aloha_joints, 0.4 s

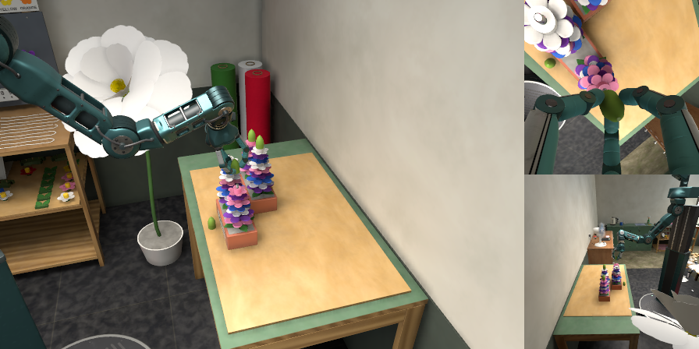R joints 29 34 76 33 -107 74, 556 -216 1039, 21 -22 -95, -14 -97 19, 21, tips 0 -18 152, 16 9 151, -17 10 151. Torso joints 842. Base. Camera -191 -1028 1731, 61 57 -55, 68 -73 -1
[0.507, 0.597, 1.333, 0.576, -1.874, 1.292, 0.14, 0.000, -0.018, 0.152, 0.016, 0.009, 0.151, -0.017, 0.010, 0.151, 0.842, 0.000, 0.000, 0.000]

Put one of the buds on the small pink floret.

[0.539, 0.582, 1.261, 0.569, -1.830, 1.194, 0.04, 0.000, -0.007, 0.147, 0.004, 0.001, 0.145, -0.004, -0.001, 0.144, 0.842, 0.000, 0.000, 0.000]
